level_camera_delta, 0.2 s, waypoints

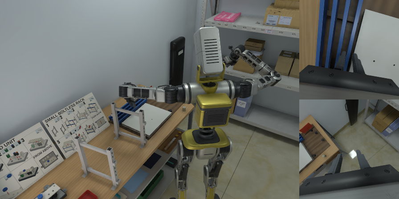R 566 764 1588, -23 84 50, 91 0 42, 44. L -172 1060 1499, 10 99 13, 82 0 -57, 22. Base. Camera 1943, -2 55 83, 100 3 0

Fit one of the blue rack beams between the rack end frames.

R500500500 L502523503500500500500 B500500500
